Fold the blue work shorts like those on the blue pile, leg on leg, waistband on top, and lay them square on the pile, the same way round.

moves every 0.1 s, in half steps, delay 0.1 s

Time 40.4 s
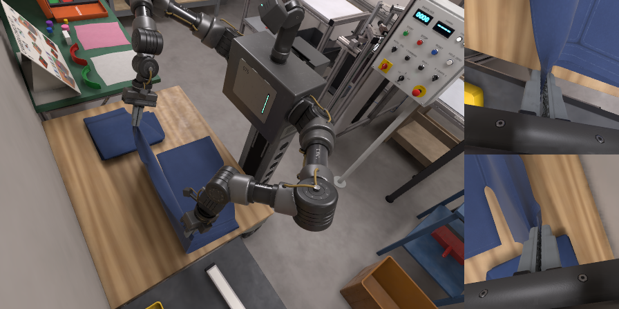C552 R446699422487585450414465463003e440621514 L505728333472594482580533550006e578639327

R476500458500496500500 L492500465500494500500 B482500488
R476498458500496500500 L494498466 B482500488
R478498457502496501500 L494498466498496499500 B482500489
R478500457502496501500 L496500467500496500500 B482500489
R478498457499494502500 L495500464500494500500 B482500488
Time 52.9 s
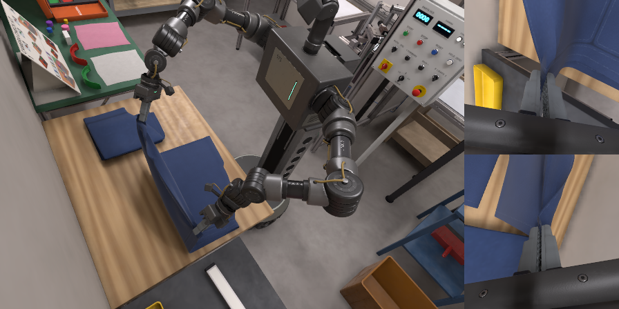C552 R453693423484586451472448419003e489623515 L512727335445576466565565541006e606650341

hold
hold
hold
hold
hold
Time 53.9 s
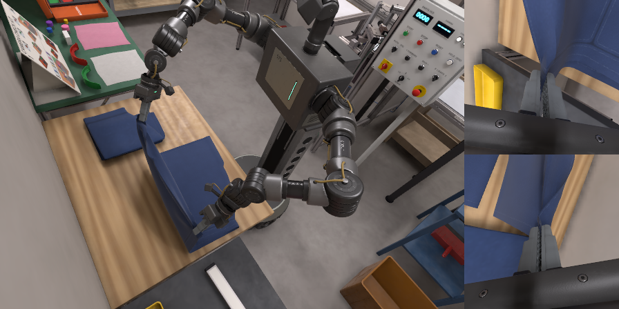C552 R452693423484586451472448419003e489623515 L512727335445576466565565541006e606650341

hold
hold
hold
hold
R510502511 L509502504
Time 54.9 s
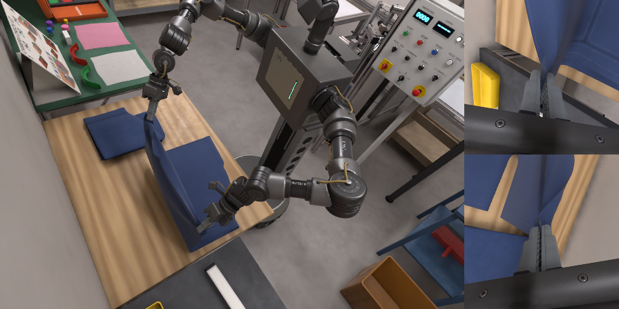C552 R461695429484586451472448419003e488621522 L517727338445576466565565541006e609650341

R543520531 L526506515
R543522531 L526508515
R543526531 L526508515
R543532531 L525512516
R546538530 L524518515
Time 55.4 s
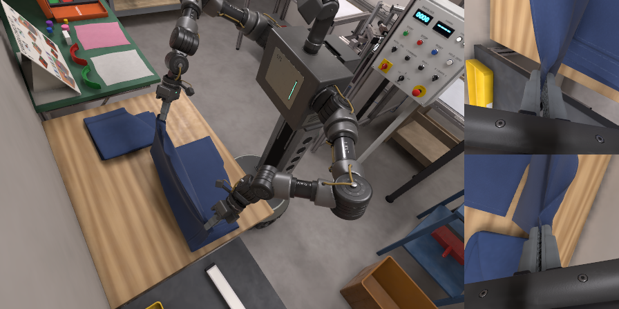C552 R471701435483586451472448419003e486621528 L522729341445576466565565541006e613651340

R544542529 L525520514
R542548528 L525522514
R542552528 L524524515
R544554529 L525528516e506508496
R542554528 L524528515
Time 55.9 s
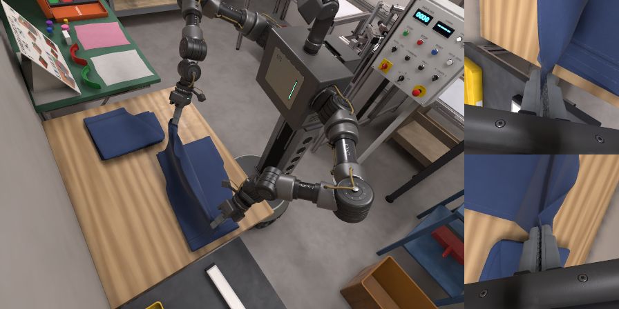C552 R482713442483586451472448419003e483626531 L528735345446576465565564541006e616654339

R542556528 L524528515
R542554528e492528494 L524528515
R544556529e493528492 L525528514
R544554529e493530490 L525526514
R542552528e493532490 L525524514
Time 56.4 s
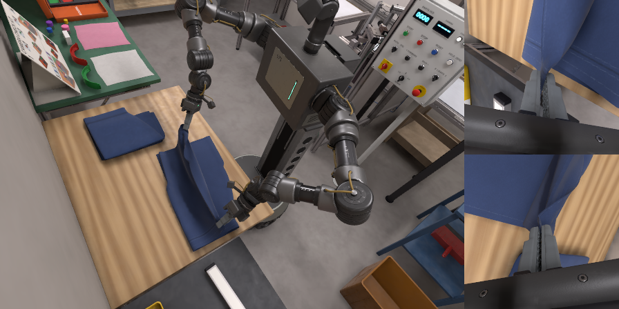C552 R493727449483586451472448419003e481634530 L534742348446576465565565541006e618658339

R542550528 L524524515
R543548527 L522524515
R540546528 L522524515
R538546527 L522522515
R538544527 L521522512
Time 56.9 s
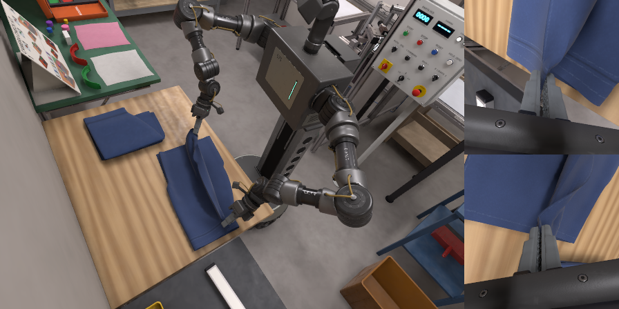C552 R504741456483586451472448419003e479643528 L540749353446576465565565541006e621662339

R537542524 L519520511
R535542523 L519520511
R534540522 L519520511
R532538522 L517520510
R528536520 L517518510
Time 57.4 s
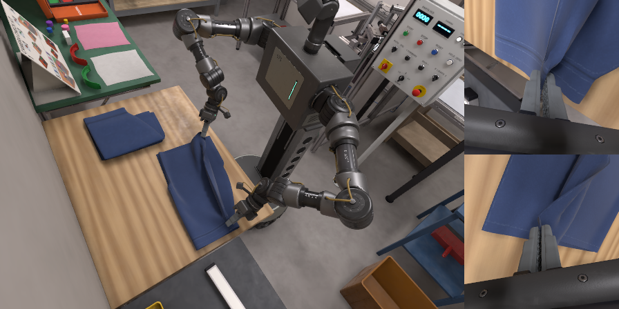C552 R512750461483586451472448419003e479654525 L544754355446576465565565541006e624666339

R528534520e498556504 L515516509
R526530519e499554506 L514516509
R521526516 L512514508
R511516510
hold
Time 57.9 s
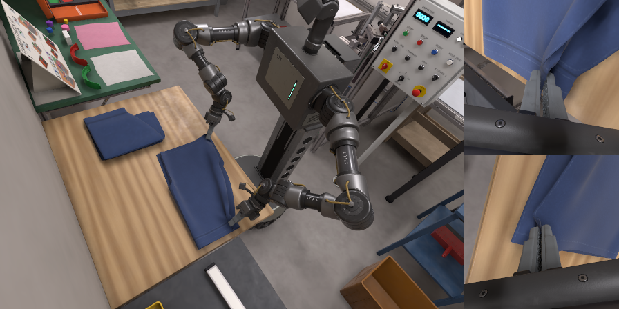C552 R518757465483586451472448419003e478665526 L548757357446577465565564541006e626669339

hold
hold
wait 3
R502498501500500500521 L501500498500500500518
R501494503 L503496499
R501490503 L504492502
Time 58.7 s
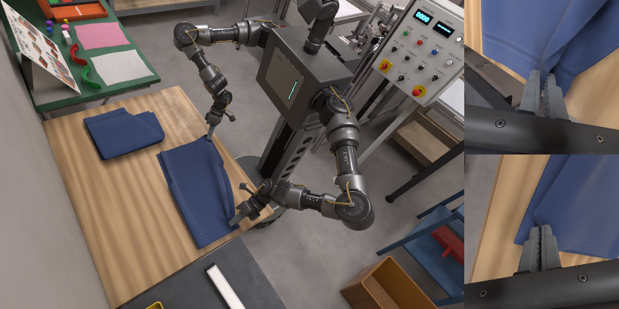C552 R518757465484586451472448419015e478665526 L548757357446576465565564541021e626668339

R501490503 L503490504
R501492503 L503492504
R501492503 L504492502
R502492505500502500503 L505492504500500500503
R504488506 L506488505
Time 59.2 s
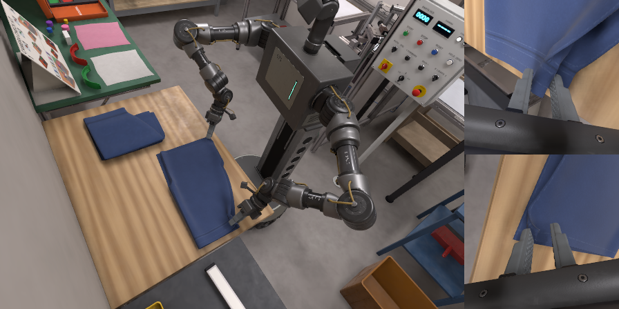C552 R518755466483586451472448419027e478662525 L549755358446576465565565541024e627667339

R503486508500500500504 L508484506500500500507
R503482508 L510480507
R502480510500500500504 L512478508500500500504
R504476511 L514476509
R504476511500500500504 L514474509500498500504
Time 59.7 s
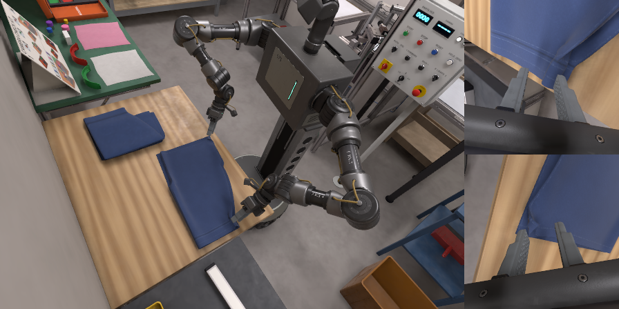C552 R519749469483586451472448419039e479657524 L552749360445576466565565541039e630665339

R504474511 L514472509
R503476512500500500504 L514472509500500500504
R503476512 L512474508
R504478511 L512476508
R503480508 L510480507
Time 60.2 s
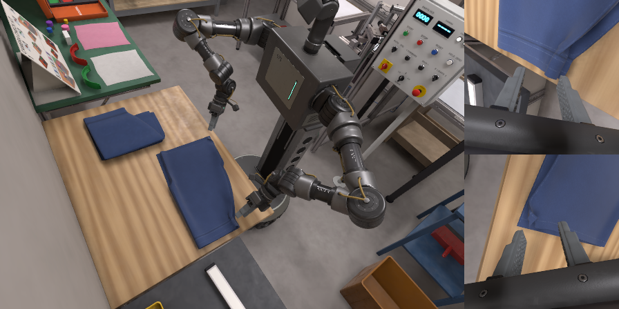C552 R520744471483586451472448419043e479650523 L554743361445576466564565541043e631661339

R504484506 L511484505
R503490504 L505490503
R501496503500500500503 L502496501501500498503
hold
hold
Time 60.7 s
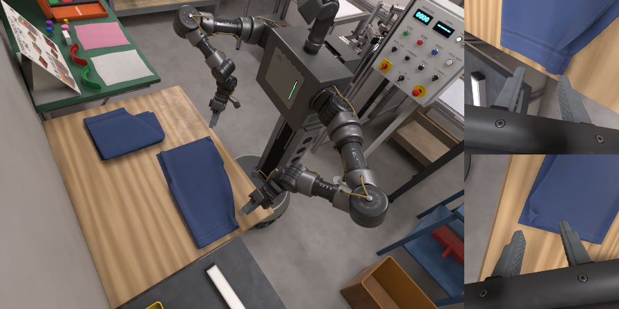C552 R520742472483586451472448419046e480647523 L556741362446577466565564541046e630659338

hold
hold
hold
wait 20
R499500493504500500497 L495500497502500496497
R497500488510500498495 L489502495506500492500
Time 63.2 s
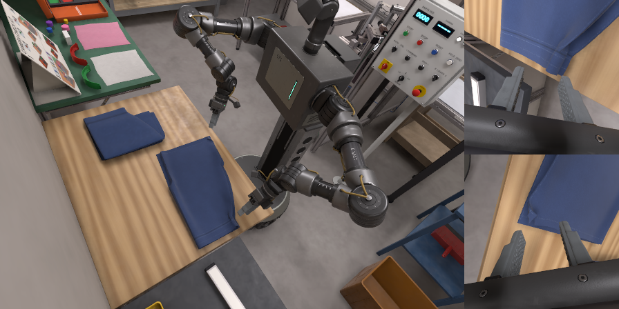C552 R520742471483586453472450418041e480646522 L555741362447578466566563542044e629659338

R497502483511500496500 L486502491508500488500
R497504483511500494496 L485504489509500486495
R495502482513500495500e513476477 L485504491509500486500
R495502482515500496497e515474474 L485502491509500485497
R498502481515500496500e515478474 L487502490509500485500
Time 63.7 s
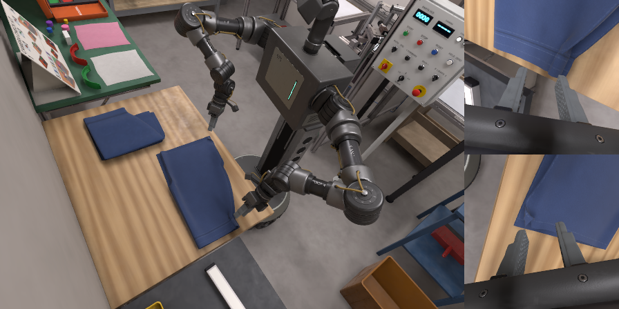C552 R519743467487592463470461413034e483641516 L551742360457586473573551546035e622654339

R496504480516500494496e513484477 L485502489510498483496
R496504480516500494500 L485504491511500481500
R495504482516500494497 L485504491511500481497
R496504485518500495500 L485504491511500481500
R496504485519500493496 L488506492511500481496
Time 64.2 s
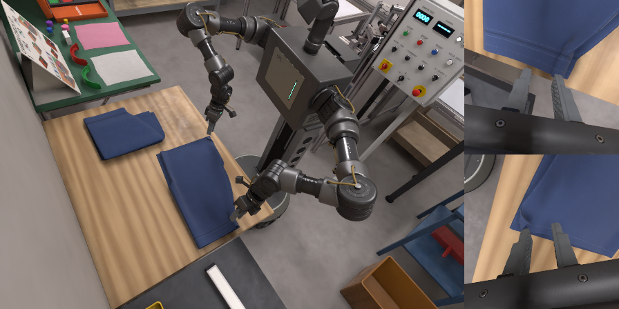C552 R518744463491597475468474409027e486638510 L548743357470593481579536550028e614650340

R498506486519500493500 L488506492513500482500
R496506489519500493496 L490506493514500480496
R495506491518500495500 L490506493514500480500
R494506493518500495496 L491508496511500481497
R497508496518500495500 L495508496511500481500
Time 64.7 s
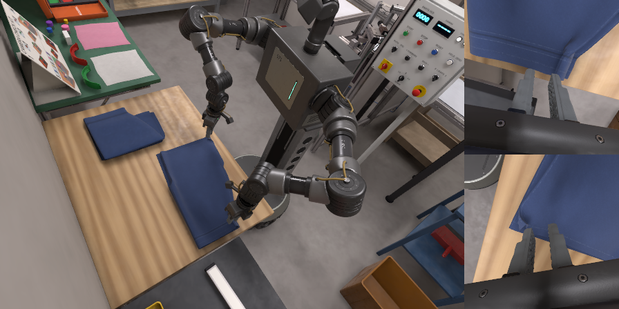C552 R517745460497600491467491406015e490637504 L545745355487599492583516553017e605649342

R497510496516500494500 L495508497511500481497
R496514498511500494500 L497508496510500483500
R496518498506500496500 L496512498509500486500
R496528498 L496522498
R498538499502500501497 L497534496e482514505
